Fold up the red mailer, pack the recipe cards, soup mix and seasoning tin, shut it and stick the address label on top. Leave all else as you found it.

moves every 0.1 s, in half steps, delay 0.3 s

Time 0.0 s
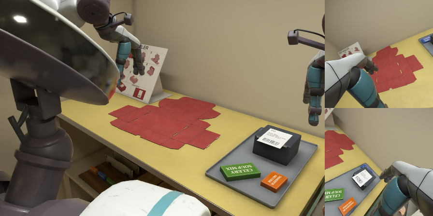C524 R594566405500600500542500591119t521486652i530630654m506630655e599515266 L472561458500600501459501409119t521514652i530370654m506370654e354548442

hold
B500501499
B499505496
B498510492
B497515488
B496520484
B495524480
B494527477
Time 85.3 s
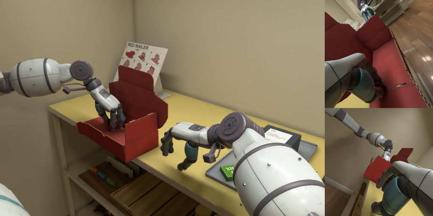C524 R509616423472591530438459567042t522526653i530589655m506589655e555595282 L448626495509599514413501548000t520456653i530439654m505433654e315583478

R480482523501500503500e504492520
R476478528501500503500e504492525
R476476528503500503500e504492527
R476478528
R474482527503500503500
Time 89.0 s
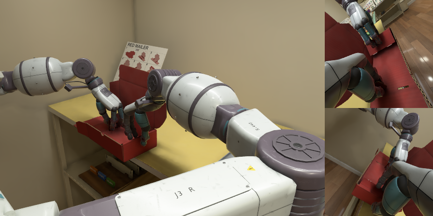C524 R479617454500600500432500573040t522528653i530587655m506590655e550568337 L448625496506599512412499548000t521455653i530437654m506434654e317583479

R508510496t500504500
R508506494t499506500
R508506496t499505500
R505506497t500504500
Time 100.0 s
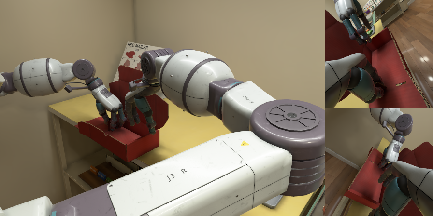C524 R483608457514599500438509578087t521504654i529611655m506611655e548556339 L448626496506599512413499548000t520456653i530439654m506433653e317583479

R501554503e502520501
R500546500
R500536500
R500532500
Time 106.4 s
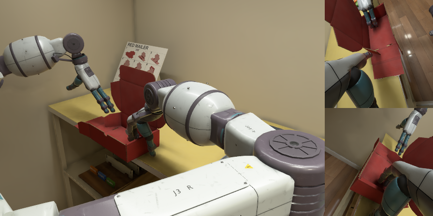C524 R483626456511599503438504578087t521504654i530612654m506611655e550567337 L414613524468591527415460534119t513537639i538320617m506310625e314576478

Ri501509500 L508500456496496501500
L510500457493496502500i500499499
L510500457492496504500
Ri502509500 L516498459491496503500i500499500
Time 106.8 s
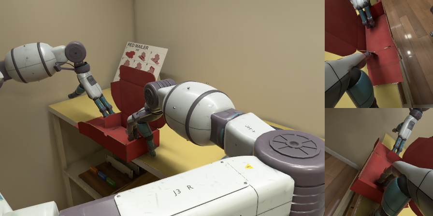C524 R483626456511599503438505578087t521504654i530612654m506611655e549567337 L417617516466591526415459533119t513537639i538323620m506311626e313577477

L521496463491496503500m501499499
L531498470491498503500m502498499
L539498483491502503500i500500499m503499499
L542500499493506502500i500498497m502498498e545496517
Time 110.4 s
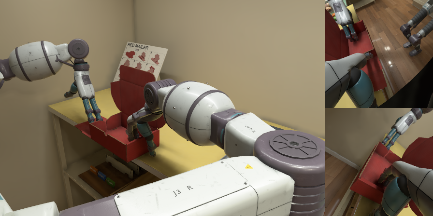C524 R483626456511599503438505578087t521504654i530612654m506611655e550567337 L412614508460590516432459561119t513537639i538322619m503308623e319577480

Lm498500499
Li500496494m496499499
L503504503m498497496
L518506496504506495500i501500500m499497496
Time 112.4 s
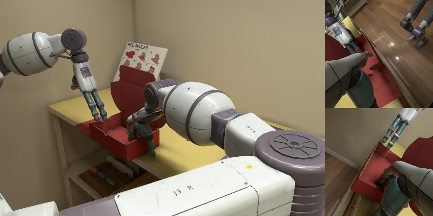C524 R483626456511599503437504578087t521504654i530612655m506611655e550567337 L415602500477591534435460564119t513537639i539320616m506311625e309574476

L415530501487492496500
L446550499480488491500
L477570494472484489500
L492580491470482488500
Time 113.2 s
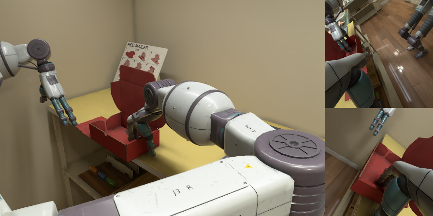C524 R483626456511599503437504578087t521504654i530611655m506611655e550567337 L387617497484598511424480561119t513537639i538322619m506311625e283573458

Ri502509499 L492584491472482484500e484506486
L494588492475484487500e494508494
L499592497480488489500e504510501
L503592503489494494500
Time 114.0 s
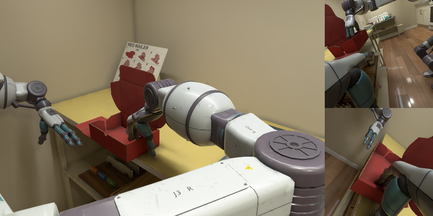C524 R483626456511599503438504578087t521504654i530612655m506611655e550567337 L387656492502597475412514545119t513537639i538322619m506311625e281577457

L534510537e533508528
L525486533
L511472525
L499460521502500501500
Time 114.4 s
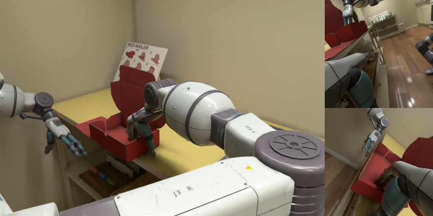C524 R483626456511599503438505578087t521504654i530612655m506611655e550567338 L391663497502597475412514545119t513537639i538322619m506311625e288580462

Ri501508499 L494454519502502501500
L492452516501502503500
L495452515m500500501
L497450514499502502500m500502503
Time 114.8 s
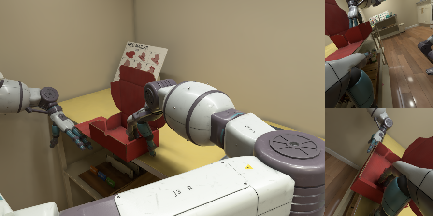C524 R483626456511599503438504578087t521504654i530612654m506611655e550567337 L393654502502597476412513546119t513537639i538322619m506311625e289579463

L500450513499504502500m499503504
L503450509501504503500m499502502
L506452506501504503500m499499499
Ri501508500 L512452508506508502500m500495495
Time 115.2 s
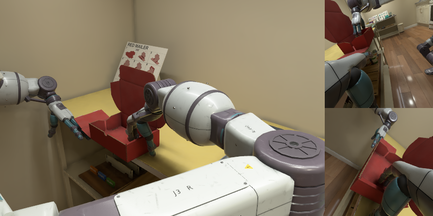C524 R483626456511599503437504578087t521504654i530612654m506611655e550567338 L391645504500597476413512547119t513537639i538322619m506312627e289578463

L520452511511510504500m501493491
L525454515516512503500m502493490
L528458516516514503500m503495493
Ri502508500 L534464511515516499500m503494492
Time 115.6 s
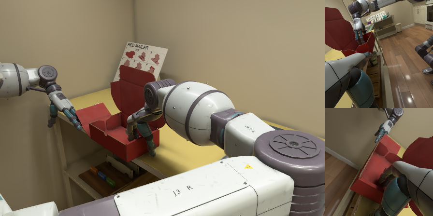C524 R483626456511599503437505578087t521504654i530612654m506611655e550567338 L393634506497598480415508552119t513537639i538322619m505311627e291577464

L540472507515518494500m501497496
L546480502512516489500m499499499
L544488500509514490500m497501502
L530496499506510494500m495504505
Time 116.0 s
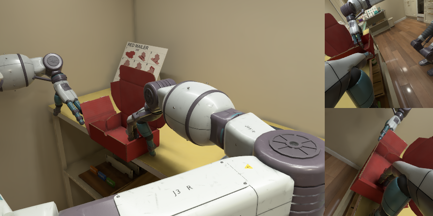C524 R483626456511599503437504578087t521504654i530611655m506611655e550567338 L399625509495600493421500561119t513537639i538322619m508308622e296577468

Ri502509499 Lm494505506
Lm493503504
Lm496500500
Lm500496496
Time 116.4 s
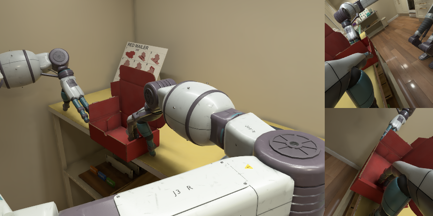C524 R483626456511599503437504578087t521504654i530611655m506611655e550567337 L407622509500600500427500568119t513537639i538322619m506312627e299577470

Lt502495503i499503504m505499498
L501502504497500497500t508473513i493546532m504553523
L501498509494500494500t507471513i492562535m503563524
L500498513492500493500t505474509i494556525m501557514
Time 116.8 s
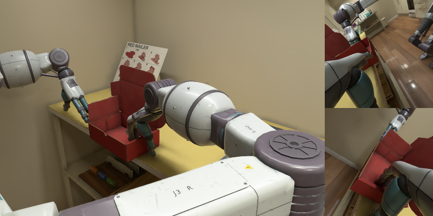C524 R483626456511599503438504578087t521504654i530612655m506611655e550567337 L407622508500600500427500568119t513537640i538323619m502314631e299577470

Ri501508499 L502498513490500491500t502484503i498532507m500523500
Ri501508498 L502500513490500491500t501489501i500516501m500509500
L500498513490500491500i500512500m500507500e498492499
L500498513492500491500t500495499i500511500m500509500e500494500
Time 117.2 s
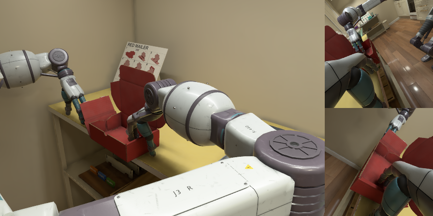C524 R483626456511599503438504578087t521504654i530612655m506611655e550567337 L407621509505600496427506568106t521507653i530384654m506378654e299578470

L503496511492500491500t500494500i500511500m500510500
L503498511490500491500t500491500i500511500m500511500
Ri502508500 L500498513490500491500t500490500i500505500m500511500
L500498513490500491500t500490500i500505500m500511500
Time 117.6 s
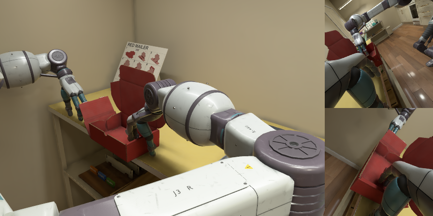C524 R483626456511599503437505578087t521504654i530612654m506611655e550567338 L407620511512599490428516567082t522497653i530400655m506388654e299577470

Ri502507501 L503498511490500492500t500490500i500503500m500511500
L503498511492500493500t500490500m500510500
L503500511492500491500t500490500m500505500
L500500513490500491500t500500499i500501500m500501500
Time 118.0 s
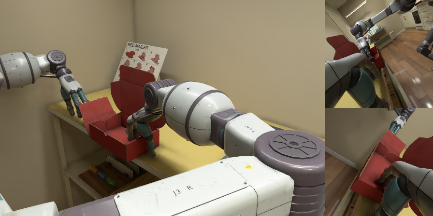C524 R483626456511599503438505578087t521504654i530612654m506611655e550567338 L408618513519596482429526566057t522484654i530410655m506404654e300578471

L500498513490500491500t500493499i500506499m500503499
L503498511492500491500t500499500i499500500m500502500
Ri501508499 L503500511494500494500t500498500i500501500m500501500
L506502513493500496500t500490498i500505499m500504499
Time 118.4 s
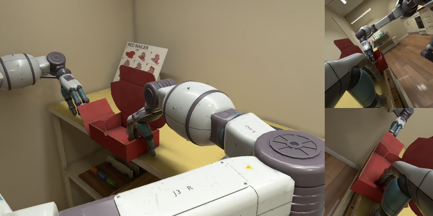C524 R483626456511599503438504578087t521504654i530612655m506611655e550567337 L408617514525594477431534564047t522477653i530411655m506409654e301579471

L510502516t500499500i500498500m500500501
L513504517m500499500
L513504517i500495501
L513504517m500499500
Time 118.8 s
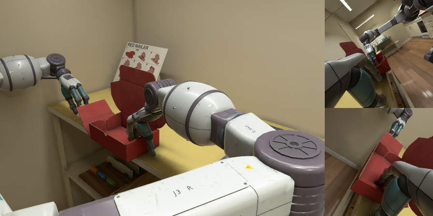C524 R483626456511599503438504578087t521504654i530612655m506611655e550567337 L409616516530591472433540562036t522470652i530416654m506412654e303580473

L513502517
L512502515
hold
hold
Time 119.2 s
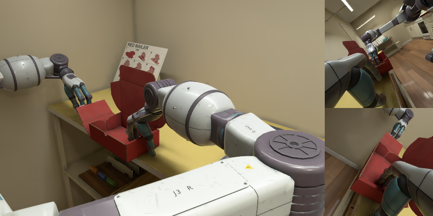C524 R483626456511599503437504578087t521504654i530612655m506611655e550567337 L412616519529591472433540562042t521473653i530411655m506410654e307581475

L501502503
L511496493499500497500
L522488484
Ri502508499 L525480481497500497500
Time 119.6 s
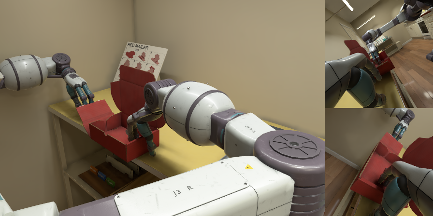C524 R483626456511599503437504578087t521504654i530612655m506611655e550567337 L413616520529592472433540562042t521473653i530411655m506411654e308581475

L525476481e500492500
L524478478497500497500e498492499
L524482478495500496500e500496500
L527486477495500496500e500496500
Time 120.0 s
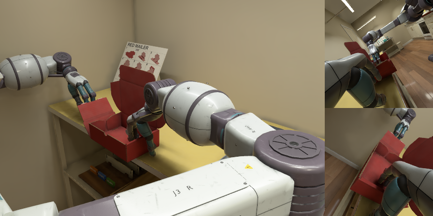C524 R483626456511599503437504578087t521504654i530612654m506611655e550567337 L417612516531591471434542562042t521473653i530411655m506411654e308580475

Ri502507500 L529488476496500494500
L529490476496500494500
L527492475494500494500
L530496474494500494500
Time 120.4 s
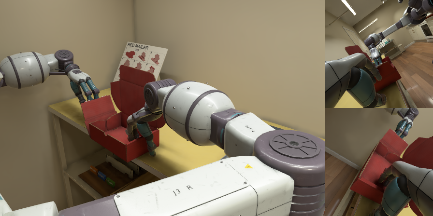C524 R483626456511599503438504578087t521504654i530612654m506611655e550567338 L423608511533589469435546561042t521473653i530411655m506411654e308580475

L530500474495500496500
L530502474495500496500
L530504474494500494500
Ri501507500 L530506474494500494500
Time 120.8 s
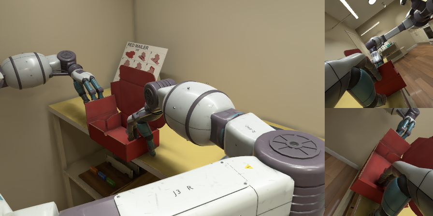C524 R483626457511599503438504578087t521504654i530612655m506611655e550567338 L429606504537587466437550559042t521473653i530411655m506411654e309581476

L530506472495500496500m500499500
L530510472500500500500
L530516474505500504500e511496506
L529518476508500509500e511492506
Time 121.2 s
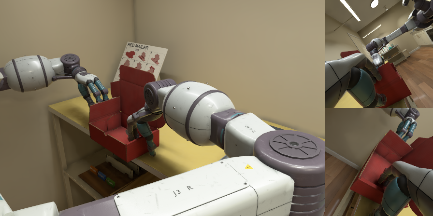C524 R483626457511599503438504578087t521504654i530611655m506611655e550567338 L436606497540584463438555557041t521473653i530412655m506411654e310582476

Ri502508499 L526518479511500512500i500495501e513492506
L520520485517500518500
L514518490522500522500i500495501
L511516491525500525500
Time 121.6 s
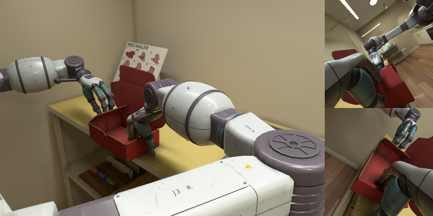C524 R483626456511599503437504578087t521504654i530611655m506611655e550567338 L441608492536587466436549559041t521473653i530414654m506410654e312581477

L511516493527500528500
L508520496525500527500i500501499
L507522498523500527500i500502499
L504520499522500522500e522482509
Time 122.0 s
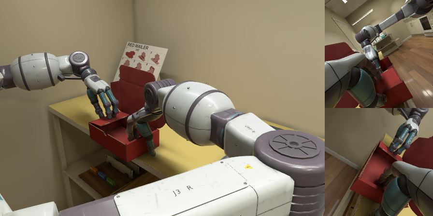C524 R483626456511599503438504578087t521504654i530612655m506611655e550567338 L443612490520596481430528566043t521473653i530408655m506411654e317578479

L501516503517500518500i500501500m500500501e519482506
L501510504
L501508504503500503500
hold
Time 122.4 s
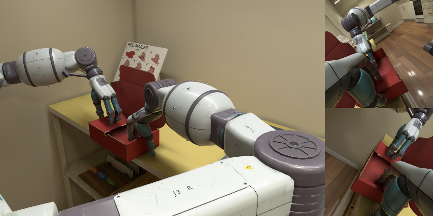C524 R483626456511599503438504578087t521504654i530612654m506611655e550567337 L443615490502600499427502568043t521473653i530410654m506410654e321575481

Ri501506500
Lm500501500
L501510504t500497500i500503500
L499518508t500496500i500504500
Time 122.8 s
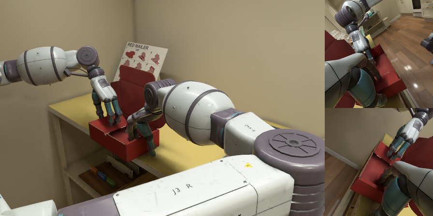C524 R483626456511599503438504578087t521504654i530612654m506611655e549567337 L443616490500600501427500568043t521473653i530411654m506410655e322575481

L499524510497502501500t500496500i500504500
L498524512t500496500i500504500
L496522511t500497500i500499500
L496518511500500500500t500497500
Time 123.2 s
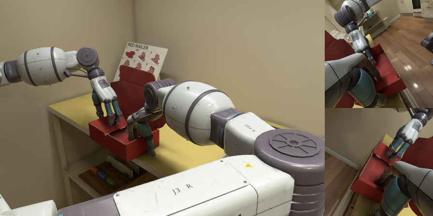C524 R483626456511599503438504578087t521504654i530612655m506611655e549567337 L443617490500600501427500568038t522470653i530414654m506411655e322575481

L496514511t500497500
L496510511t500497500
L496510511t499497500
L494510511t499497500i501500500
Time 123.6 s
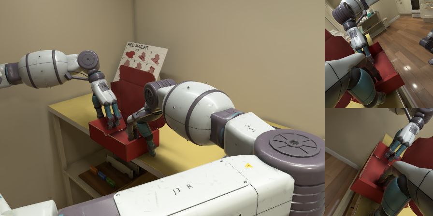C524 R483626456511599503437504578087t521504654i530612655m506611655e549567337 L443621491500600500427500569035t522467653i530413654m506411655e322576481

Lt500497500i501500500
L498504506t500497500i500501500
L500502506t500497500i499500500
L500500506t500497500
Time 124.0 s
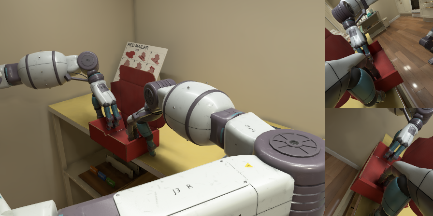C524 R483626456511599503437504578087t521504654i530612655m506611655e549567337 L441622493500600500427500569032t521463653i530412655m506411655e321577481

hold
Ri502506500 Lt500497500i500501500
hold
Ri502505499 Lt500498500
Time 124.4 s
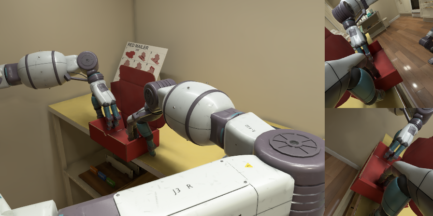C524 R483626456511599503437504578087t521504654i530612655m506611655e549567337 L441621493500600500427500569029t522460653i530411655m506410655e321577481

Lt500498500
Lt500498500
Lt500498500
Lt500498500
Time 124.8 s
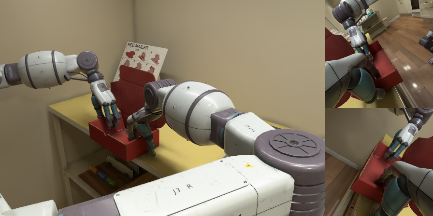C524 R483626457511599503438504578087t521504654i530612654m506611655e549567338 L441621493500600500427500569026t522456653i530410655m506410655e321577481

Lt499498500
Ri501504501 Li500510500m500510499
Li501508501m500508502
Lt500498500
Lt500496499i501503500
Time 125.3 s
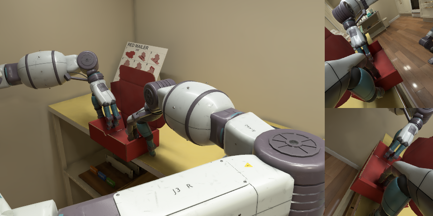C524 R483626457511599503438504578087t521504654i530612654m506611655e549567338 L441621493500600500427500569023t521455653i530412655m506411655e321577481

hold
Lt501496499
hold
hold
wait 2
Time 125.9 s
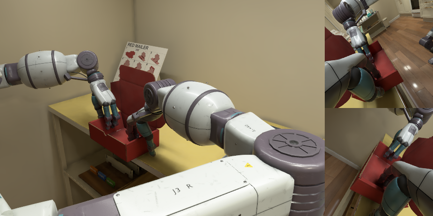C524 R483626457511599503437504578087t521504654i530612655m506611655e549567338 L441621493500600500427500569019t522455654i531415656m506415658e321577481

L498504506495500496500t500495498i499510497m500509496
L497502508492500491500t501483494i499518495m500513495
L496500507490500491500t503472488i498524492m501517493
L496498507490500491500t504467486i499524492
Ri501502500
Ri501501500
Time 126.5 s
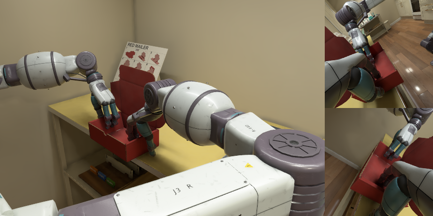C524 R483626457511599503437504578088t521504654i530614655m506611655e549567338 L441621493505600496428507569015t521455653i530420655m505419656e319578480

Lt504468486i499519493m500510496
Ri501500500 Lt504469486m500509497
L504496499
hold
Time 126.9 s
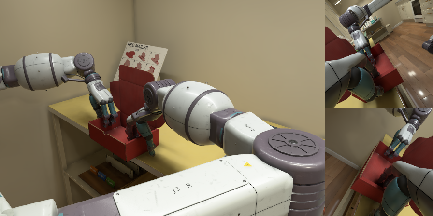C524 R482626457511599503437504578088t521504654i530614654m506611655e549567338 L440621494508599493428510568004t522451652i530427653m506426653e318578480

Ri502499500 Li499513495m500507497
hold
Ri502498500
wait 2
Ri501497501 L505504497501500503500
L507510498504500506500
Ri501496502 L507516498506500508500
L506522500506500508500t504471487m501508496
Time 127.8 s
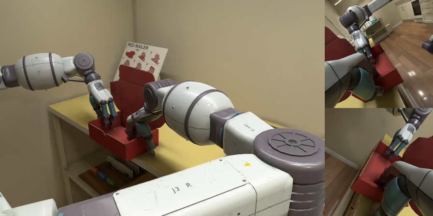C524 R482626457511599503438504578088t521504654i530613654m506611655e549567338 L440621494507600494428509569004t521450652i529427653m506426653e318578480

L506528500506500508500
Ri502495501 L504532499506500508500i500517494m500508497
L504534501
Le501496503
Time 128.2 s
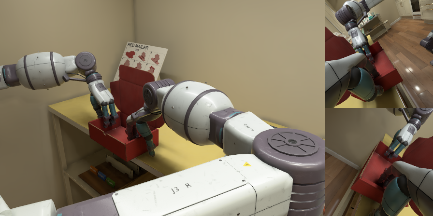C524 R482626457511599503438504578088t521504654i529614655m506611655e549567338 L440621494502600499428503569003t521450652i529427653m506426653e320578480

Ri502494501
L504532501
Ri503493501
hold
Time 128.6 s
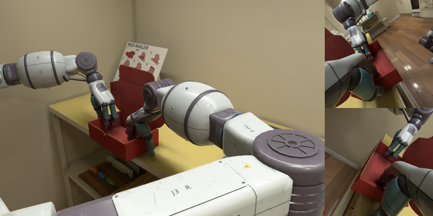C524 R482626457511599503438504578088t521504654i529614655m506611655e550568338 L440622494501600500427501569003t521450652i530427653m505426653e320576481

L504530501t503479491i499513495m501506498
Ri503493501 L504520501t501493498i500504499m500502500
Ri503492500 L504510501t500501500i500499500m500499500
L504508501
L504506501498500499500i500499500m500499500
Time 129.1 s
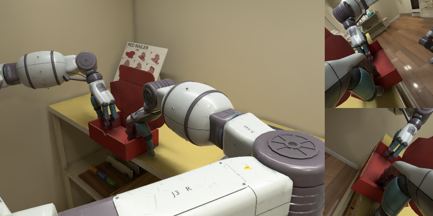C524 R482626457511599503438504578088t521504654i530613655m506611655e550568338 L440622494501600500427501569004t521451652i530427653m506426653e320576481

Ri502492501 L501490503494500494500t500500499i500499500m500499500
L498472506487500487500t500501499i500497500m500497500
L498460506481500481500t500508499i500493500m500493500
Ri501491501 L497456508478498478500t500513501i500492501m500493501
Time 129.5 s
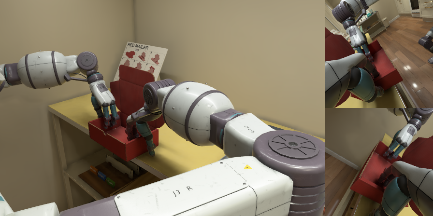C524 R482626457511599503438504578087t521504654i530612654m506611655e550568338 L441622494501600499428502569008t521454653i530425654m505425653e320577481

L494458511478498478500i500495501
L491464514480500479500t500506501m500499501
L484480522483500482500i500501500
L479498527485500487500m500501500
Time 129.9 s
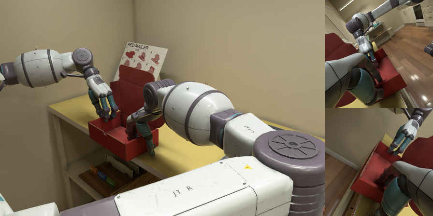C524 R482626457511599503438504578087t521504654i530612654m506611655e550568338 L440611495518597484429524566027t521465653i530417654m505417654e316578479

Ri501491501 L485504518
Ri501490501 L495506509e500492500
Le502492501
L502500501500500500500
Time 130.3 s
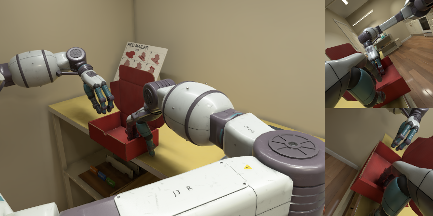C524 R482626457511599503438504578087t521504654i530612654m506611655e550568338 L437608498527593475432537564028t521466653i530418654m505418654e313580478

hold
hold
hold
hold
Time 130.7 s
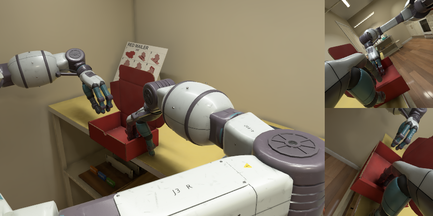C524 R482626457511599503438504578087t521504654i530612654m506611655e549567338 L437608498527593475433537564028t521466653i530418654m505418654e313579477

L504500501
hold
L502502501
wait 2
L501514503
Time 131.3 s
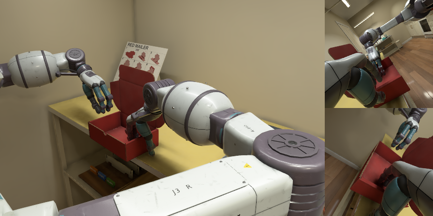C524 R482626457511599503438504578087t521504654i530612655m506611655e549567338 L437608498527593475433537564028t521466653i530418654m505418654e313579477

L499528502
Ri502490501 L499530502
L501526503
L502528501
L502534501
